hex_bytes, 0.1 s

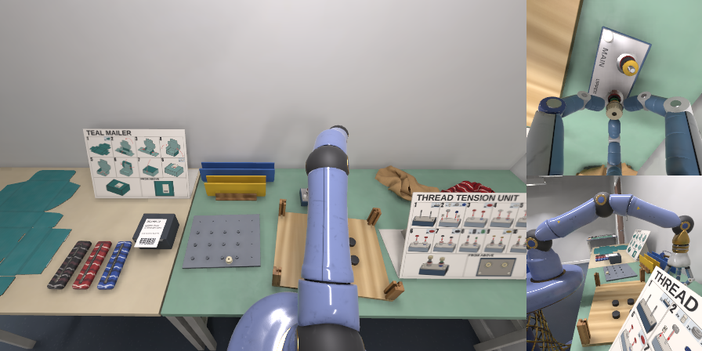R 260 711 675, 1 100 -1, 23 1 97, 29, tips 0 -23 133, 20 11 132, -19 11 133. Base. Camera 789, 0 69 72, 100 0 0

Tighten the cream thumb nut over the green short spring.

8068028067F880357ECB9800800800800800800800800800800800800
